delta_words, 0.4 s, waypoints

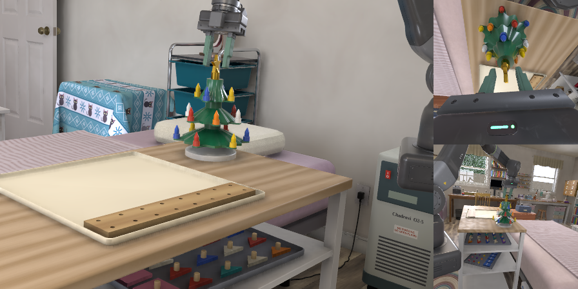R 6 125 1446, -10 97 -23, 91 0 -41, 40. Base. Camera 1158, 1 22 97, 100 -6 0

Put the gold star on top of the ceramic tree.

R right 5 up 30 away 10 tipaway 0 B500500500
